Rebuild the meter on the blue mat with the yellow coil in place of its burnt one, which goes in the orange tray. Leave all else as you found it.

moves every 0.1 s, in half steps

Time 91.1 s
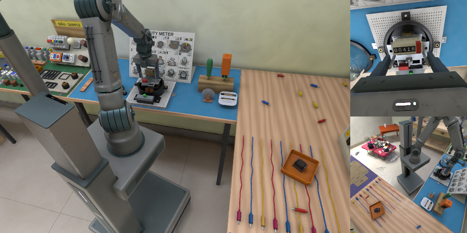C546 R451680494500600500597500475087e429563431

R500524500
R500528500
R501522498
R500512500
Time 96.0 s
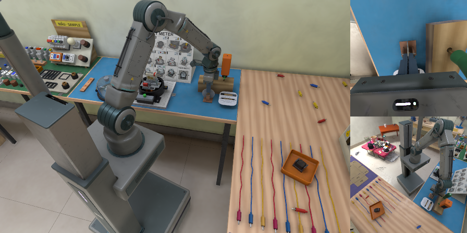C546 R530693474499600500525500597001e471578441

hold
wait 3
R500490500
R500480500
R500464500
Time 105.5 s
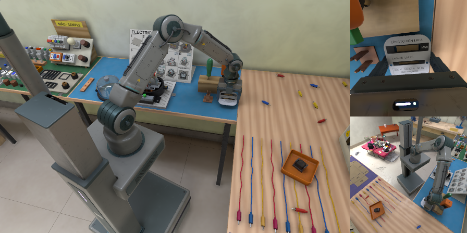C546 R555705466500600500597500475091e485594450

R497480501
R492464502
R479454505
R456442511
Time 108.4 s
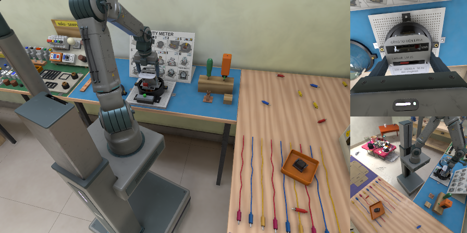C546 R451678494500600499597500475091e425563431

R501520498
R501522498
R500518500
R500512500
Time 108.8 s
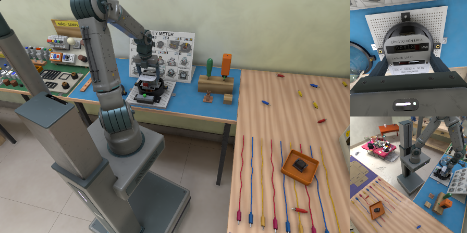C546 R451682494500600499597500474091e425565434

R500508500
R500504500
hold
hold
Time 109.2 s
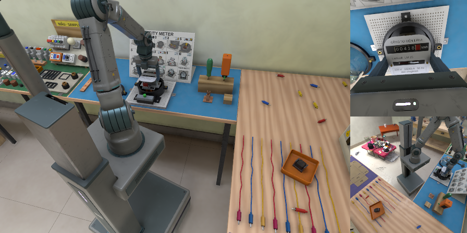C546 R451683494500600499597500474091e425565435

hold
R501500498500500500517
hold
hold
hold
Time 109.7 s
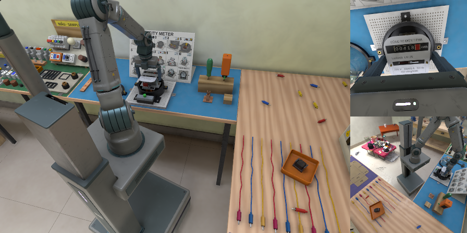C546 R451683494500600499597500474108e425565435

R500488500
R500468500
R493452500
R480448501
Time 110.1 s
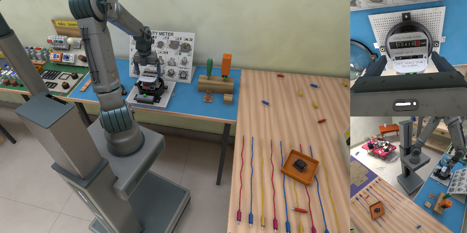C546 R450676494500600499597500474108e425563431

R449460504500498500460
R410480505500496500460
R376498506500496500460
R360502507500496500482e455504492
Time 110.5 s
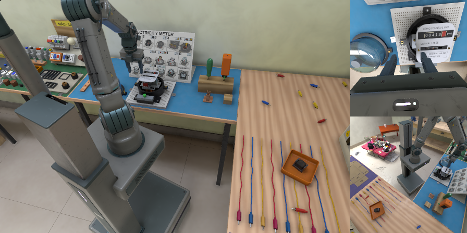C546 R430672496500600500597500477050e422561425

R355502508500496500500
R353502507500496500500
R360504507500496500500
R373506506501496503500
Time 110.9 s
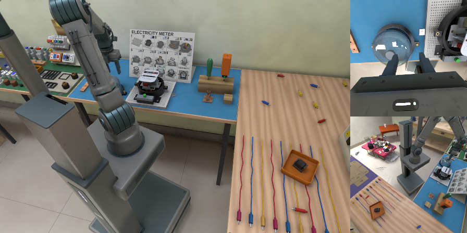C546 R401673498501600499598499479050e411563426

R405512506501496503500
R446522502
R479522503
R494512501
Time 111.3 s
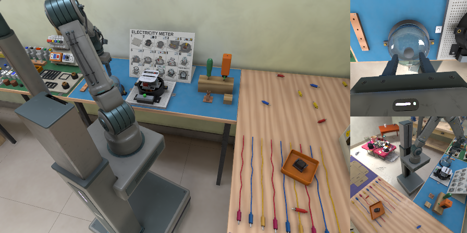C546 R390677498500600500598500481050e405566428

hold
hold
R503500499
hold
hold
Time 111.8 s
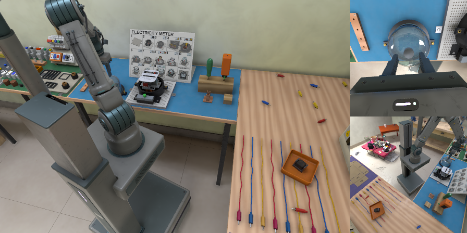C546 R390677498500600500598500481050e405566428

hold
R503500499
hold
hold
hold
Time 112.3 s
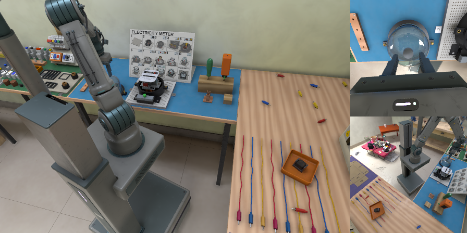C546 R391677498500600500598500481050e406566428

R500512500
R498526499
R498532499
R500528500
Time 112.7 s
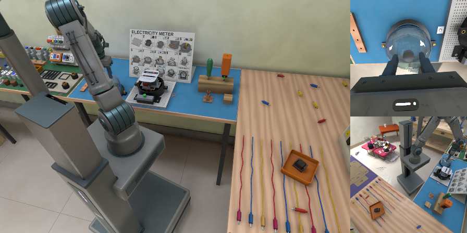C546 R391682498500600500598500481050e404567430

R500518500
R500510500
hold
hold
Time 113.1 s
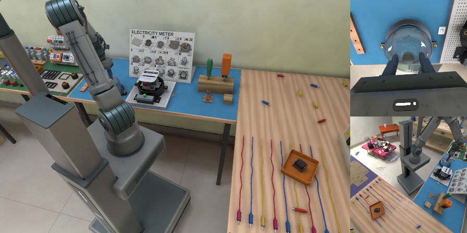C546 R391684498500600500598500481050e404568432

R500500500500500500469
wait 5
R500500500500500500490
hold
hold
R497500501
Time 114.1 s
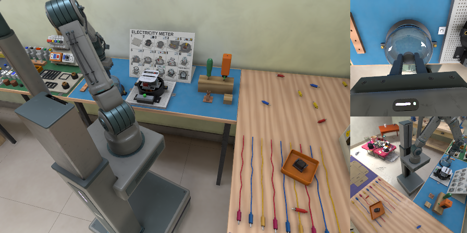C546 R390684498500600500598500481027e403568432

hold
R500500500
hold
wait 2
R500490500
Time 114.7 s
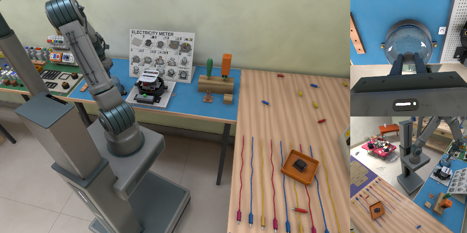C546 R390684498500600500598500481027e403568432

R500480500
R503462499
R508448498
R523430498e522478467
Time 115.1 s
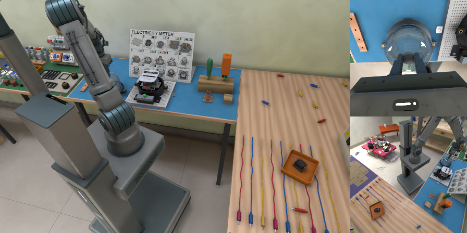C546 R391677498500600500598500481027e406566429

R537420498
R547414498
R554414498500498500500
R557414497
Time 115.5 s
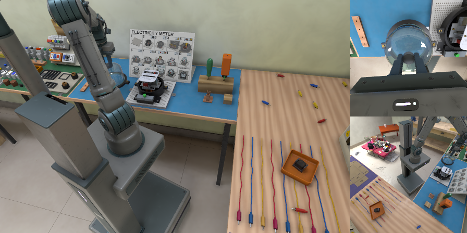C546 R400660498500600500598500481027e414561421

R558420496
R564432497500498500500
R574444497
R584462496
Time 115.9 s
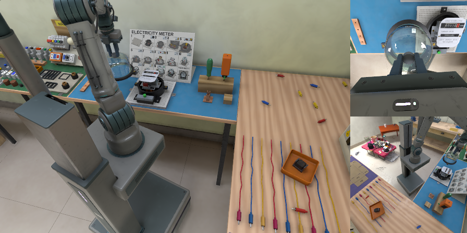C546 R413646497499600499598500483027e422558414

R593476495500498500500
R597486495
R600490495500498500500
R601490493
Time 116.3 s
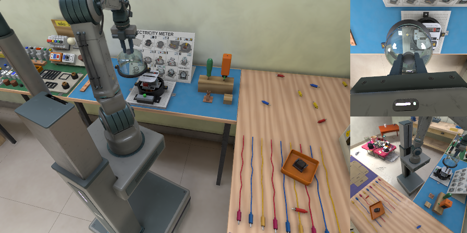C546 R433642496499600500599501484027e427557412

R598492494501498498500
R580510496
R557532497500498500500
R527552499
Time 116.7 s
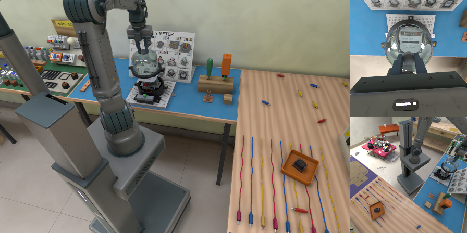C546 R450645495499600500599501485027e429557414

R510560499
R501562498e483510529
R498560499
R497552501
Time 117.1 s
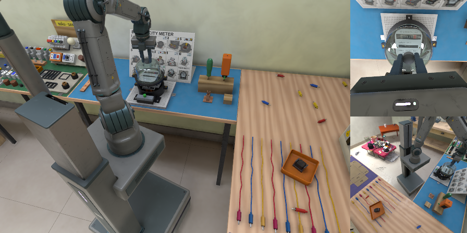C546 R451658495499600500599501486027e427559420

R500542500
R501524498
hold
hold
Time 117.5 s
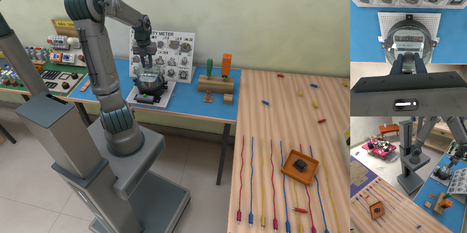C546 R451664494499600500599501485027e426560423

hold
hold
R500504500
R502512501
R503518499
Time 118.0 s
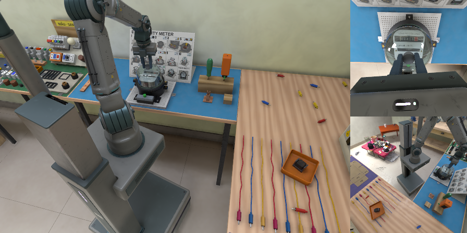C546 R451665494499600500599501485027e426561424

R501518498
R499512497
R500508500
hold
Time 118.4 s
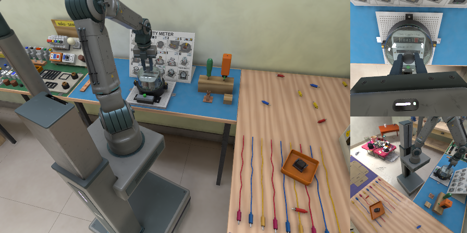C546 R451669494499600500599501485027e425561426

hold
hold
R498500499500500500513
hold
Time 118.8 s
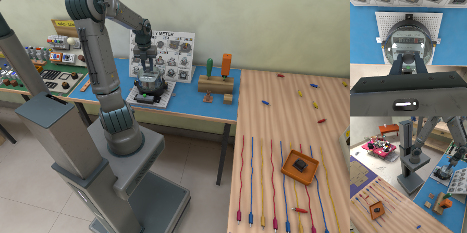C546 R451669494499600500599501485040e425561426

hold
hold
R500494500498492499500
R497482501495478497500
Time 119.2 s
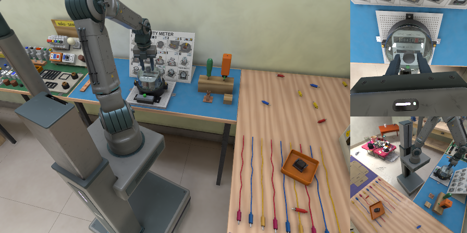C546 R451668494500600499599500489040e425561426

R492472502492462494500
R485468504488448492500
R471478507485436490480
R452496511483428489500
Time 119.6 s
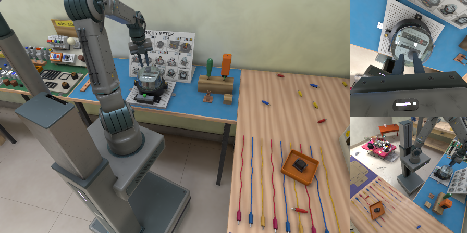C546 R447663495508599491596495529020e424561425

R436510513483424489500
R431514516483422489500
R434516516483422489500
R436518517485424487500e461514519
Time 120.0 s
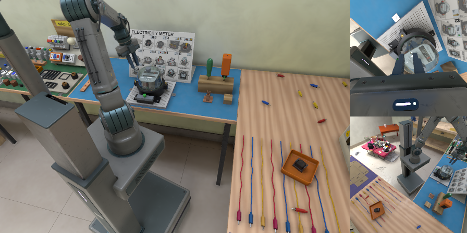C546 R433666499522597488565495576020e418564430

R452534511486432488500e462516520
R473558504488442492500e469518528
R497576498492458494500
R509578494493470496500
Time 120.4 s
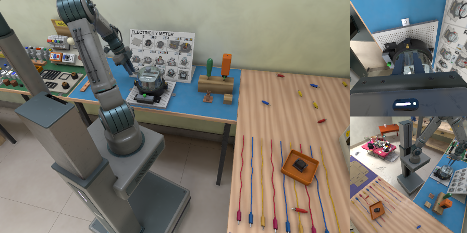C546 R428678500532594491531499595020e412567435

R512566493497482498500
R513548494498490499500
R509530497
R506516499
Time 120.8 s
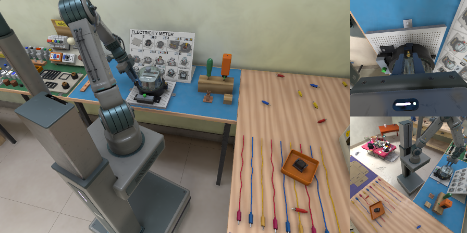C546 R430687499533594491525500597020e410571440

R503508499500500500487
hold
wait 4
R499500502
hold
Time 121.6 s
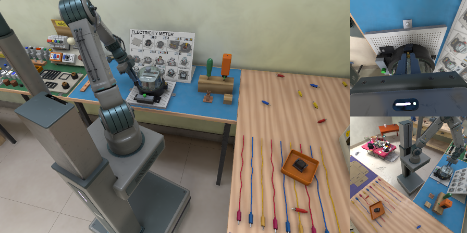C546 R431688499533594491525500597008e410571441

R499502504
hold
R502502504
R502502504
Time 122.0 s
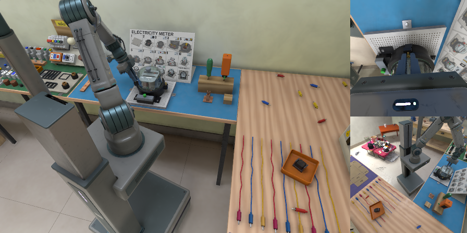C546 R431688499533594491525501597008e410571441

R501504503
hold
R500504500
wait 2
R499502497
R501500496
hold
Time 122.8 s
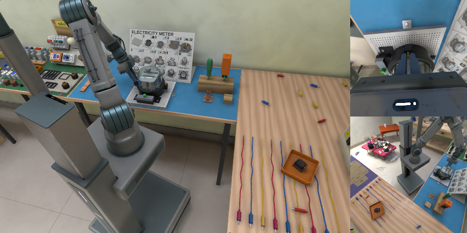C546 R431688499534594491525500597008e410571441

R502502501
hold
R501502506
hold
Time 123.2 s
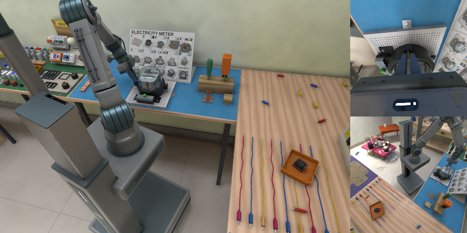C546 R431688499533594491525500597008e410571441

R501502506
hold
R501500503
R500500500
R499502497
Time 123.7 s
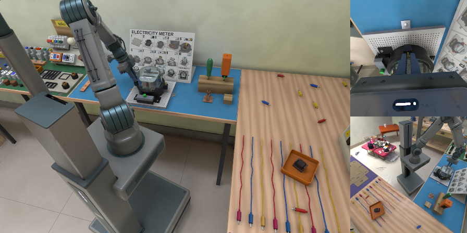C546 R431688500533594491525501597008e410572442

R501502496
hold
hold
hold
R500502500
